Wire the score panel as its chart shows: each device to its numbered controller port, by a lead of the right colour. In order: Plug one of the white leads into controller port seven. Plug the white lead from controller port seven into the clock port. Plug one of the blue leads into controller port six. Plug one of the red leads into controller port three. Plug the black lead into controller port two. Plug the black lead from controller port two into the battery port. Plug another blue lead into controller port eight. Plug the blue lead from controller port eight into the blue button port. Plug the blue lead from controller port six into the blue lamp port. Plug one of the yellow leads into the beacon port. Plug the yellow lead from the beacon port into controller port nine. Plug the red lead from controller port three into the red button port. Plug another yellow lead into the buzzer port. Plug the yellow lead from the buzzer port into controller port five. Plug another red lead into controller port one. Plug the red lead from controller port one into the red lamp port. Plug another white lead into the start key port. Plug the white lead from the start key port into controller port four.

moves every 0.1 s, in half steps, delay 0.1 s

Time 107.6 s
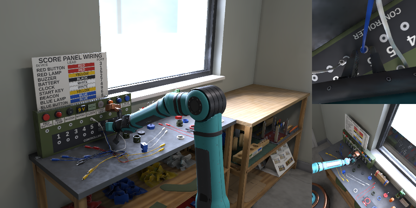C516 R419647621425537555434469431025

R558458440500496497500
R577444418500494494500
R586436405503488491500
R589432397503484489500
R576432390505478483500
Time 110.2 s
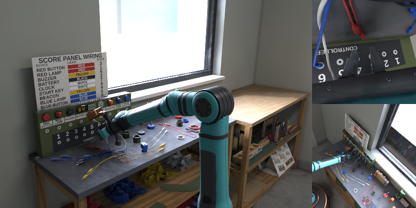C516 R412650592423558527467500405025

R454538513
R456552513500506500500
R472552509
R485544504
R496526501
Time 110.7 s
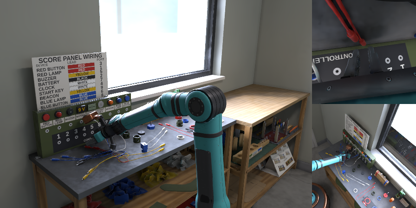C516 R405657594424558529464500407019

R500514500
hold
R501500499501500501481
hold
hold
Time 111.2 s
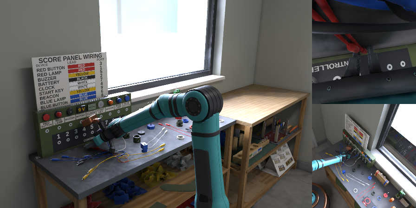C516 R405661595424558530464500407011

hold
hold
hold
R506478497499500499500
R510460493497502497500
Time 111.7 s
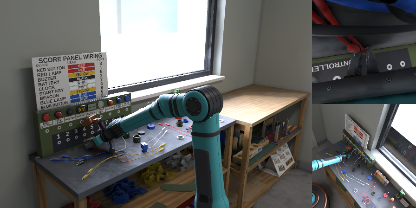C516 R405661595424557530464500407011

R518444484494504492500
R525440474493506485500
R533446466491508478500
R538454458488510472500
R539462451487516470500
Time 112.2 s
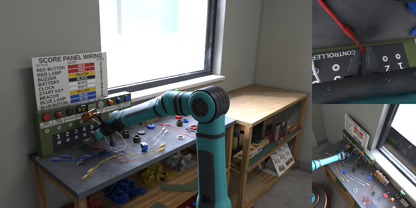C516 R409651590430566529461499408011

R536468446487524470500
R523476447493534482500
R505482455500538494500
R485490469509538511500
R473496482517534522500
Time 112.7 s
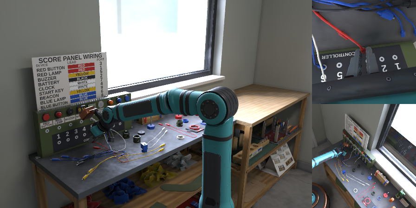C516 R412647581444574538444500417011

R469500495520526528500
R472500503522520529500
R475498509522512527500
R479500510519508524500
R482500510516504518500
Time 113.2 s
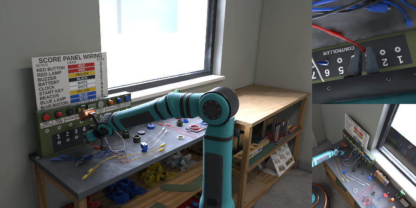C516 R407648582440559554433501425011

R483500509513504515500
R485500510510504513500
R486500512510504513500
R485500516510504513500
R480500517510502513500
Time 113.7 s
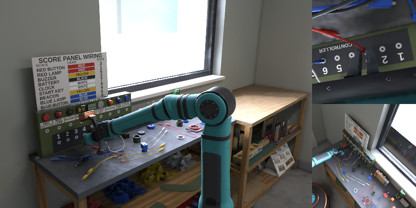C516 R404648584437549560431500427011

R473498524510502513500
R466498529510502513500
R465498530510502510500
R468498527
R479496519
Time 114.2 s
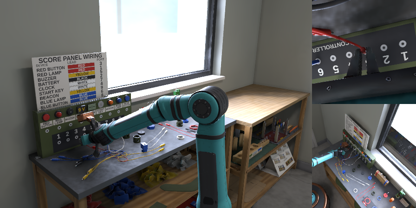C516 R398649589434541564430500428011

hold
hold
hold
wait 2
R496496507
R489494514
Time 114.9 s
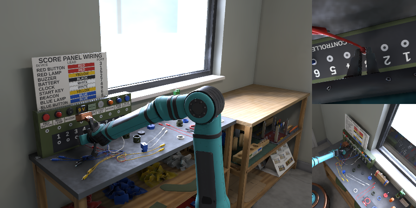C516 R396649591434539564430500428011

R485496519
R486494517
R492486511
R496476507
R497474506
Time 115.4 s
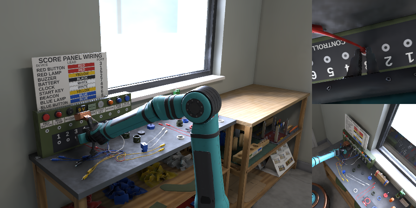C516 R394649593434540564430500428011

hold
R494488506
R490498510
R487502513
R486502514
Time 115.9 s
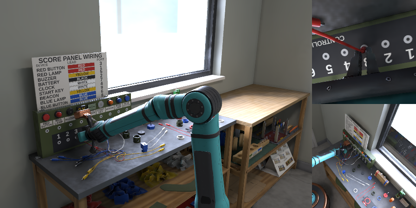C516 R393647594434540564430500428011

hold
hold
R499498504
R503498500
R504498499
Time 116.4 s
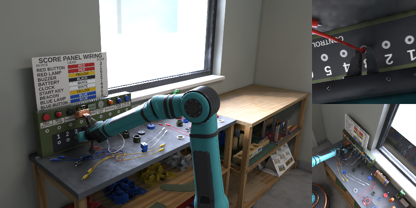C516 R392647595434539564430500428011

hold
hold
hold
R504498499499500501514
hold
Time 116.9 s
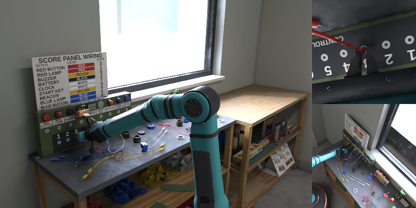C516 R392647595434539564430500428011

hold
R503496500500500500500
hold
hold
R501498499
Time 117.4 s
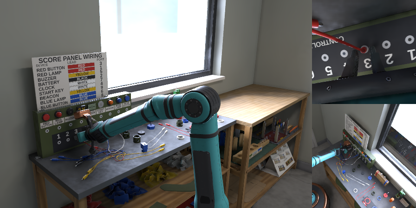C516 R393647595434539564430500428025

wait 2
R518488484499498499500
R533478468497496497500
R547470457496494496500
R549470453494492494500
R543474458493490493500
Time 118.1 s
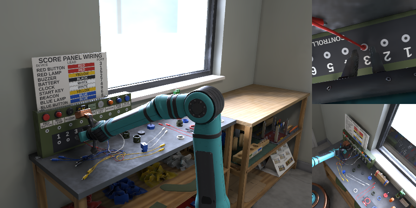C516 R396645591433541563431500427025

R535480467493490493500
R529484473493490493500
R522486477494490494493
R519486480496492493500
R518488481497492494500
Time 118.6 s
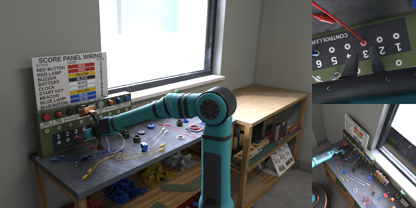C516 R402642585432546557436500423025

R518488481496492493500
R519488480494490494500
R522486477494488492500
R525484471493486490500
R533480463490480485500
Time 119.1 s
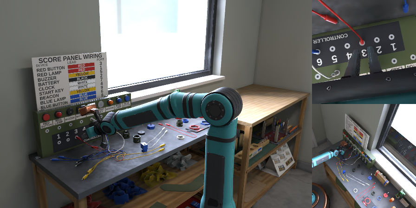C516 R406640582431551552440500420018

R542474451487474479500
R546470444484466476500
R543468439485458475500
R536470443487452476500
R532474447490450476500
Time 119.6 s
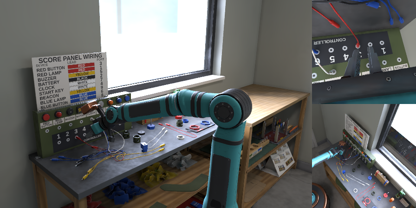C516 R413636573431564534456500410018

R522480454491448478500
R516482460494448480500
R508488466495446482500
R504490470497446483500
R500494475498444484500
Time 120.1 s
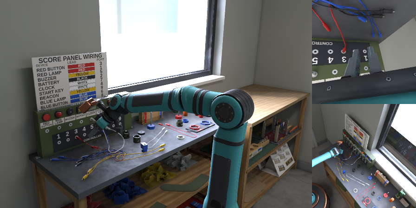C516 R417632565433573511484500401018

R495494479500444486500
R491498480501444490500
R487502485501444493500
R486508486501444496500
R486514489499444499500
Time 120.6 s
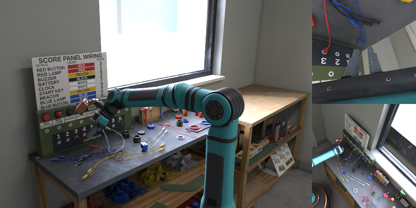C516 R415632561440579486523501403018

R486520489499444501500
R486526492496444504500
R484534493494446509500
R484540496492446511500
R484548496486448514500
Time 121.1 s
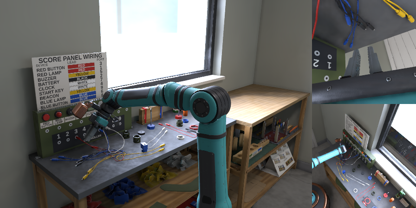C516 R413636559447578467553500415018

R484554499485450516500
R486556503482454516500
R487554504482460516500
R492544503485468513500
R494532503487478510500
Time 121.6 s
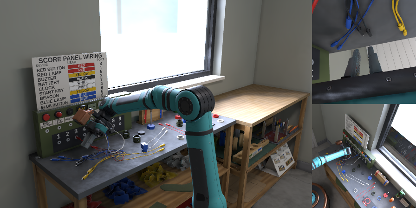C516 R409646560454570445577500436018

R499518501492486506500
hold
hold
hold
hold
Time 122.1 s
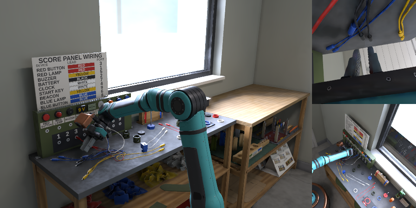C516 R409650560457564437583500444018

R490508485
R478520471500498500500
R470540462
R471552464
R481552473500498500500
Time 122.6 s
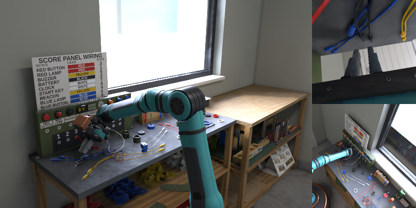C516 R406653557457564436583500444018

R491544486
hold
R500514497
hold
R501500499500500500482
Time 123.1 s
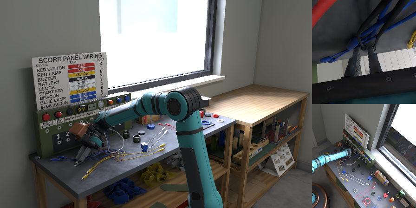C516 R403661554458564436584500445018

hold
hold
hold
hold
hold
R503474503503504500500
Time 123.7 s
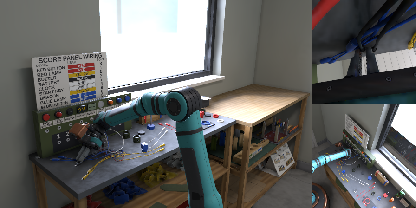C516 R403661554458564436584500445011

R504448504504508499500
R503420508510520493500
R502406510515532490500
R499408510518540484500
R499420510520546483500
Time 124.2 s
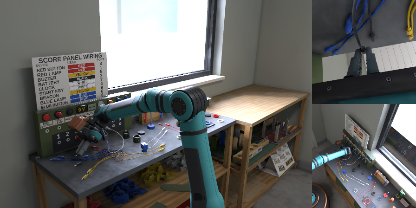C516 R403649555454570445576499435011

R499434510517550486500
R500444511513552487500
R502456510510554490500
R502464510506554494500
R504472510503556497500
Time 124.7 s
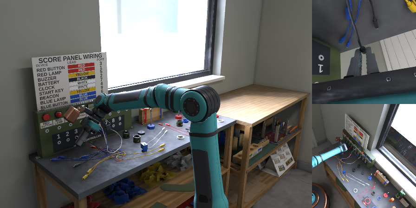C516 R403640557447578466554499416011

R507478510501556501500
R507482510500556503500
R509488508500556506500
R509490508500556508500
R510494510500556508500
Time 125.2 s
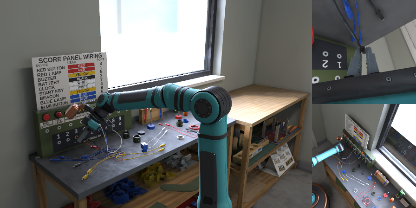C516 R404637559438577489517499401011

R509496511500554511500
R506498511502554513500
R503502514503554514500
R502504516503554517500
R497508520505552518500
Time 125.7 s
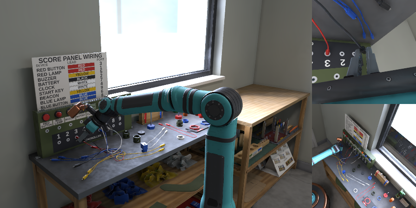C516 R404637562432573510486500401011

R493512521507552521500
R489516526509550522500
R485518527512546522500
R481520526512538522500
R479518524513530521500
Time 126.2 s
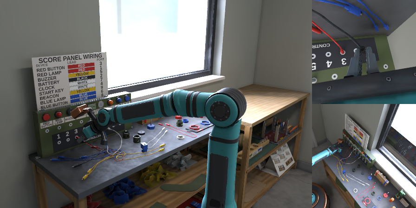C516 R402640567431562537452500412011

R481516520512522520500
R483512517509516517500
R483512514509512514500
R485512513506510511500
R486510512507510510500
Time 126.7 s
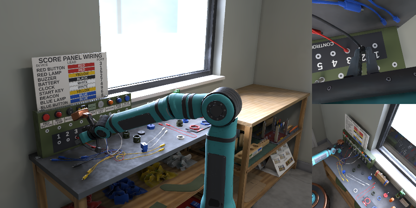C516 R399643570430553549443500418011

R487508513506510508500
R489508514506510508500
R488510516507510510500
R482512519509510511500
R478514523510512513500
